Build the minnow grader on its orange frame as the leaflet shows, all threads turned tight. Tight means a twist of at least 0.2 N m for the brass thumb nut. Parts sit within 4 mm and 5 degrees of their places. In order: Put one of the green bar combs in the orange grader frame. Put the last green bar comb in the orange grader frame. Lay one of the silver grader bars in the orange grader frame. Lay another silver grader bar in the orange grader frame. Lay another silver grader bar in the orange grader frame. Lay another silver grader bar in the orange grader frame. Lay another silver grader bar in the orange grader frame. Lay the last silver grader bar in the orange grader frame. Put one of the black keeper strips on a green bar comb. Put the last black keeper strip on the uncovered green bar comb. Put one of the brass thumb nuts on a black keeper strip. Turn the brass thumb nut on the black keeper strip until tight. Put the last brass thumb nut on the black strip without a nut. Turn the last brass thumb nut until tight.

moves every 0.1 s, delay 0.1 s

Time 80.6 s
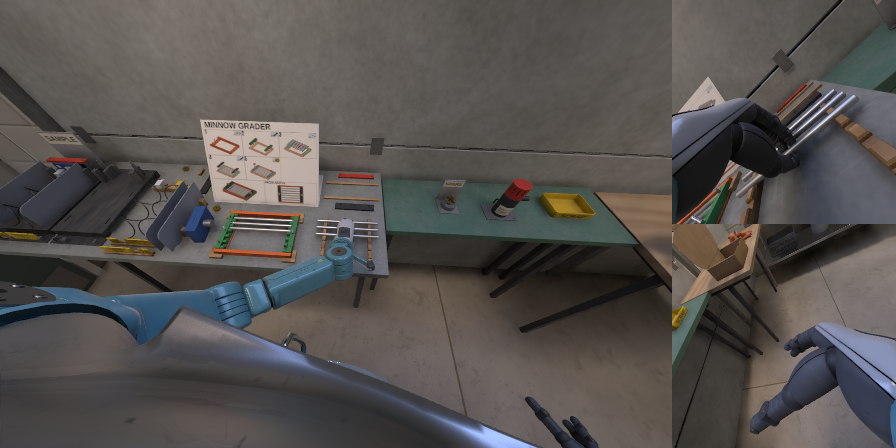C552 R609647244506549587586542471096t515488623i521606624m504606625e621564181 L510660362503590543494544410009t515466624i524442626m507442626e447607281 E518552

Lt500498499i499502499m499502498
Lt501492497i499503498m499504497
Lt501485496i498504498m499505497
Lt502484495i499505498m500506497
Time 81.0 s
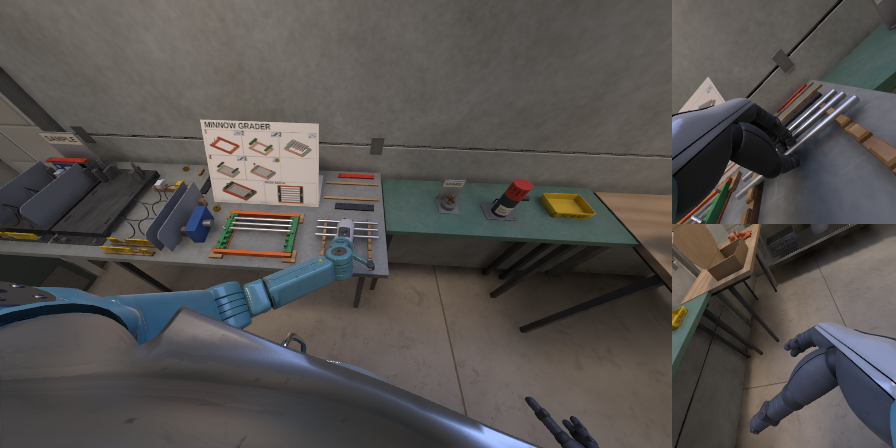C552 R609648244506549587586542471096t515488623i521606624m504606625e621564181 L510660362503590543494543410007t515466624i524444625m506444625e447607281 E518552

L500498500i499506498
L500490500t501487496m499507497e496499503
L498482500500499500500e491499503
L489473500
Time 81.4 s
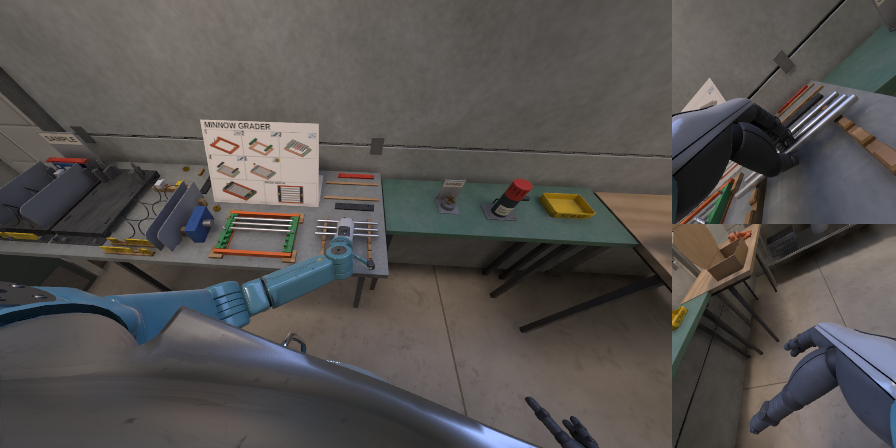C552 R609648244506549587586542471096t515488623i521606624m504606625e621564181 L510657362503590543494544410006t515465624i524444625m506444625e446607281 E518552

L477470500
L462478501
L450491501
L445498501e450491494
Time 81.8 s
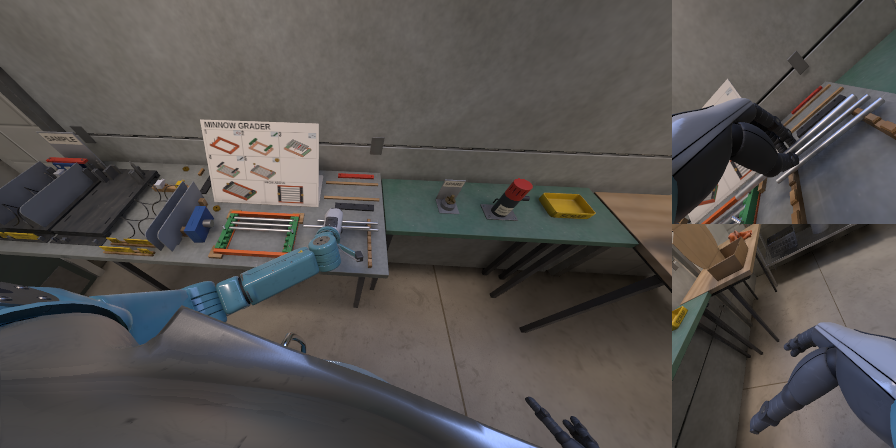C552 R609647244506549587586542471096t515488623i521606624m504606625e621564181 L497647362503590543495543410006t515465624i524444625m506444625e435607281 E518552

L444499501e450487494
L444500501e453485492
L445501500e455483491
L445500500e457480491
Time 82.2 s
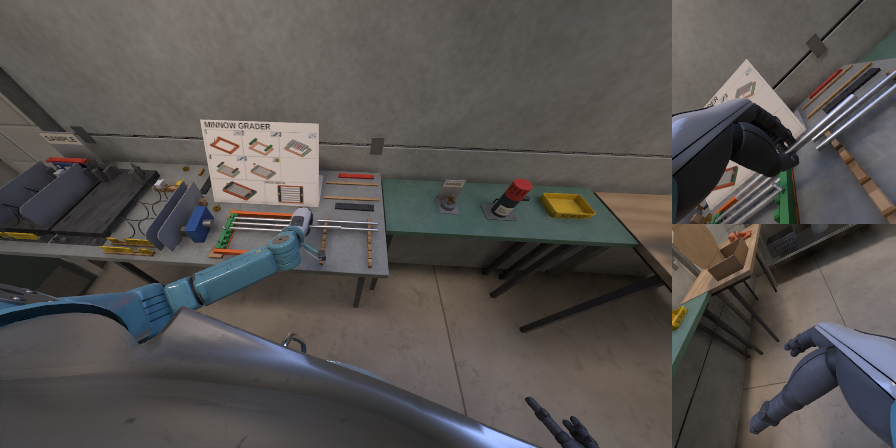C552 R609647244506549587586542471096t515488623i521606624m504606625e621564181 L474647362503590543494543410006t515465624i524444625m506444625e414602278 E518552

L445500501e460477491
L444500501e463475491
L445501501e466474491
L448502500
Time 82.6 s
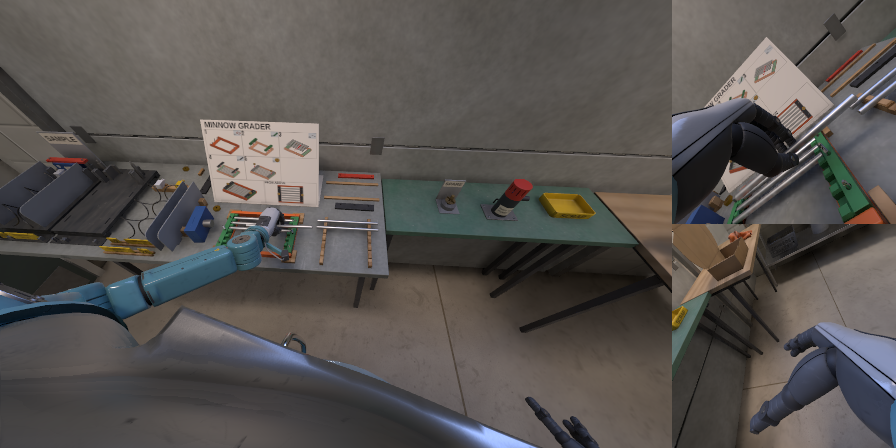C552 R609647244506549587586542471096t515488623i521606624m504606625e621564181 L450647363503590543494543410006t515465624i524444625m506444625e397593274 E518552

L453504500
L465508500
L480510500
L492508500
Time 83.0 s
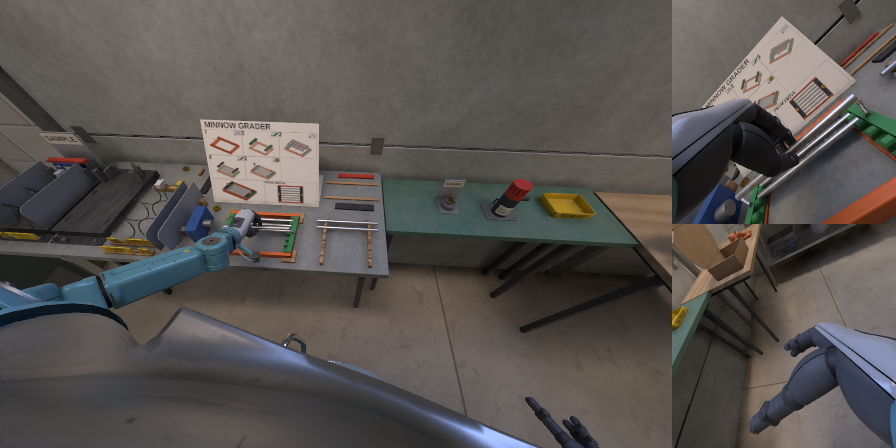C552 R609647244506549587586542471096t515488623i521606624m504606625e621564181 L433650363503590543494543410006t515465624i524444625m506444625e387585270 E518552

hold
hold
hold
L502506501500499502500
L503512502501499503500
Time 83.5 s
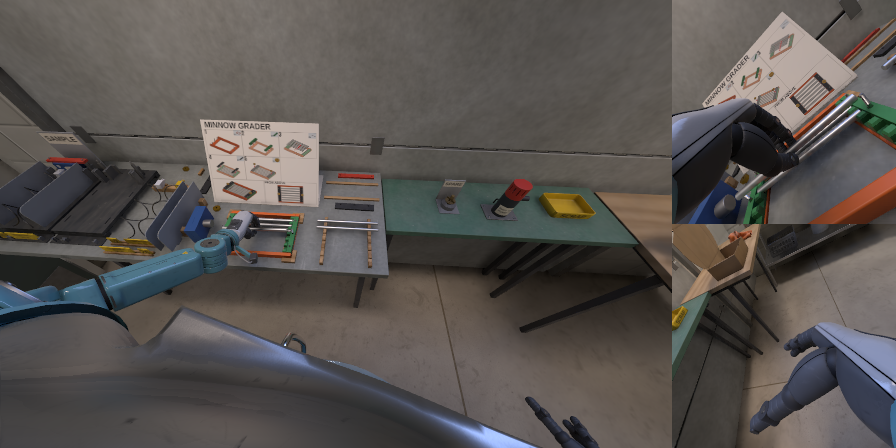C552 R609647244506549587586542471096t515488623i521606624m504606625e621564181 L432651363503590543495543410006t515465624i524444625m506444625e388585270 E518552

L503514502501499503500
L502512501
L501511500
L500510500
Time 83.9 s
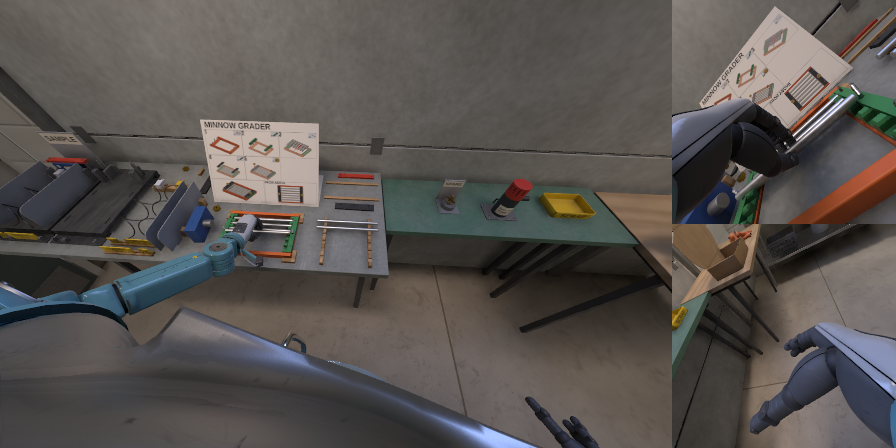C552 R609647244506549587586542471096t515488623i521606624m504606625e621564181 L433657363499590544494544410006t515465624i524444625m506444625e392590269 E518552

L500509500
L500508500
hold
hold
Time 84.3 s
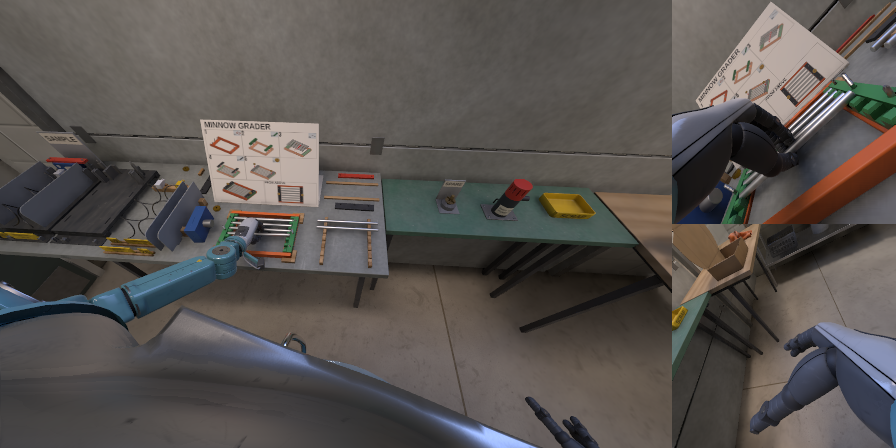C552 R609647244506549587586542471096t515488623i521606624m504606625e621564181 L433661363499590544494544410005t515464624i524444625m506444626e394593268 E518552

L500501500
hold
Lt500490497i499505498m500505498
Lt500497499i500502499m500502499
Lt500501500i500499500m500499500
Lt500502500i500499500m500499500
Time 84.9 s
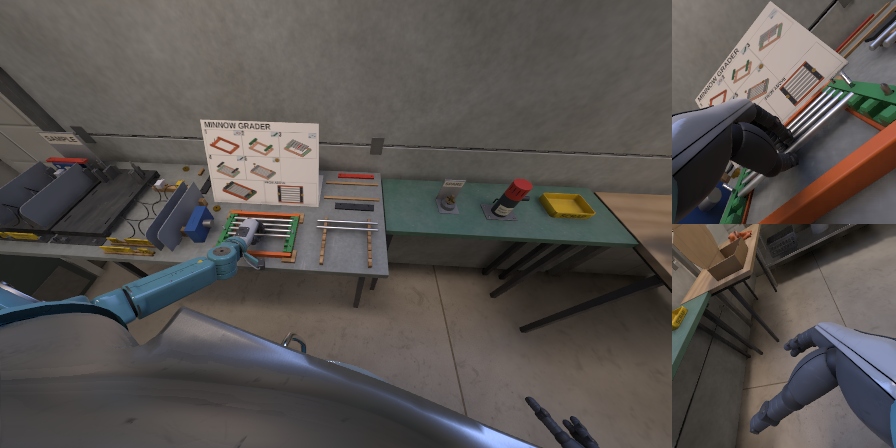C552 R609647244506549587586542471096t515488623i521606624m504606625e621564181 L433661363499590544494544410006t515464624i524444625m506444626e394593268 E518552

Lt500502500i500498500m500498500
Lt500503500i500497500m500497500
Lt500506500i500495500m500495500
Li500495500m500495500
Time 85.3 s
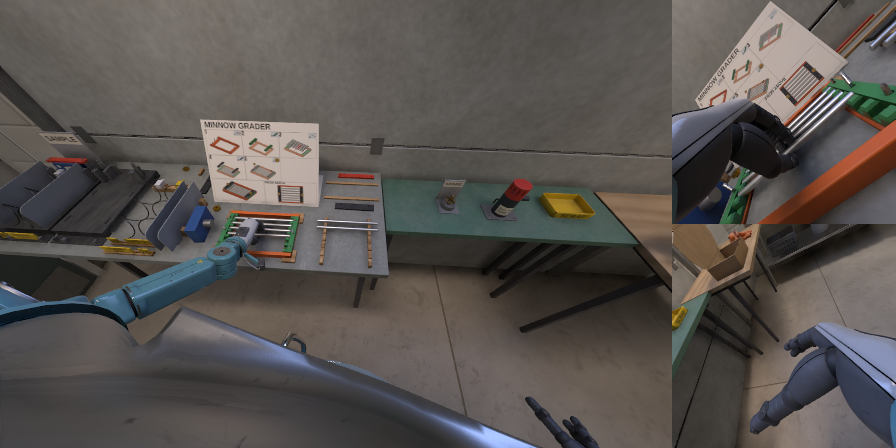C552 R609647244506549587586542471096t515488623i521606624m504606625e621564181 L433661363499590544494544410008t515465624i524442625m506442625e394593268 E518552

Lt500507501i500495501m499494501
Lt500507501i500495501
L500499501t500508502i500495501
L500493502i500495501m500495502e494493505
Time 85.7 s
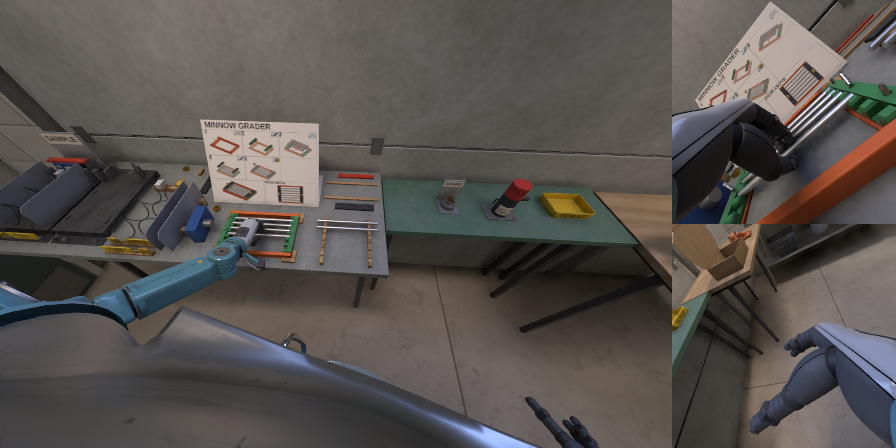C552 R609647244506549587586542471096t515488623i521606624m504606625e621564181 L433661363499590544494544410012t515467623i524440625m505440625e394593268 E518552

L501484502i501495501
L508473502t501500500m501500500
L518469500t500496500i501500500m501501499
L534476501499500499500i500502500
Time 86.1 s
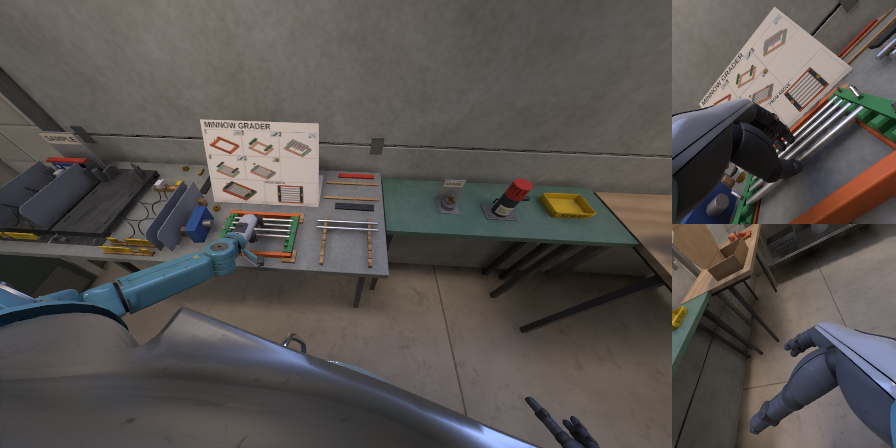C552 R609647244506549587586542471096t515488623i521606624m504606625e621564181 L434654363499590544494544410024t515474625i524435626m505435626e391589270 E518552

L547487502499501497500t500497500
L554495502500501496500e526519511
L555498501500502496500
L555499501500502496500
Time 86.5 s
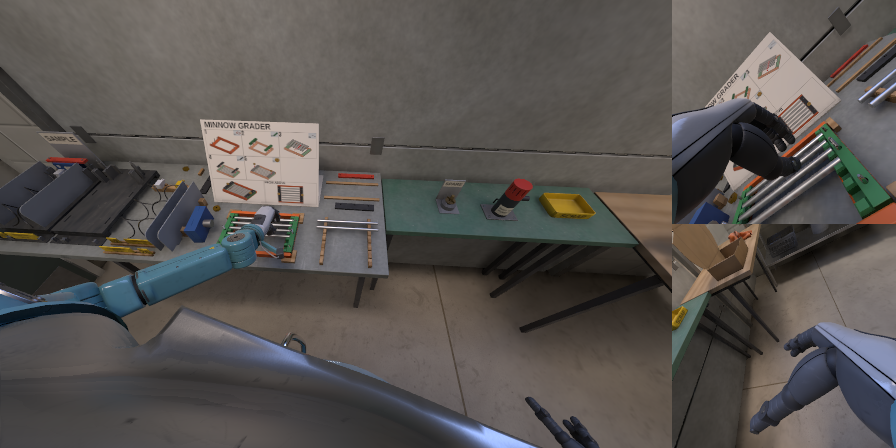C552 R609647244506549587586542471096t515488623i521606624m504606625e621564181 L452647364503590544495544410019t515470625i524437626m506436625e397593274 E518552

L554500502499501496500
L555500502499501496500
L555500501500502497500e540515510
L555501501e542512510
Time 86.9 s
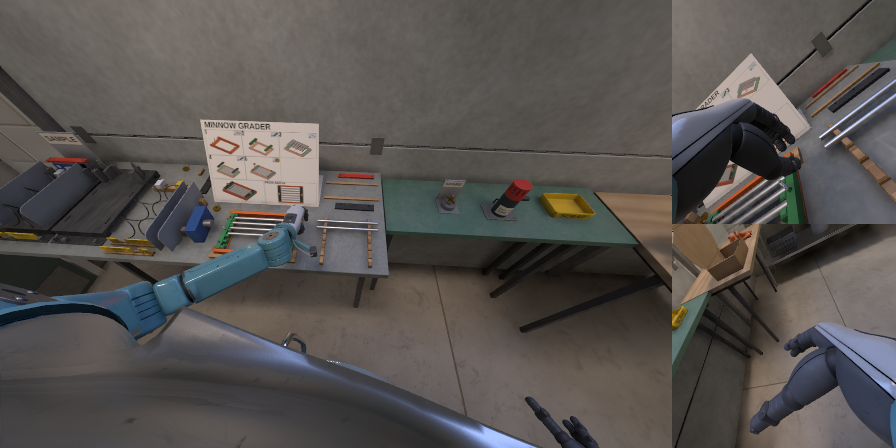C552 R609648244506549587586542471096t515488623i521606624m504606625e621564181 L476647365509590542496543410019t515470625i524437626m506436625e413601278 E518552

L554502501e546510510
L552505501500500502500e549508509
L548508501501499505500e548505508
L537507501501499505500e540502506
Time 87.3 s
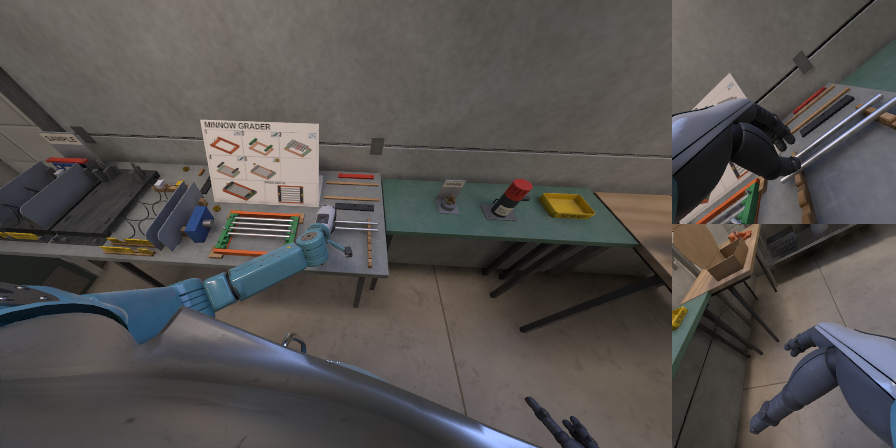C552 R609648244506549587586542471096t515488623i521606624m504606625e621564181 L499648365509590543495543410019t515470625i524437626m506436625e432606282 E518552

L524505500501500504500
L511503500
hold
hold
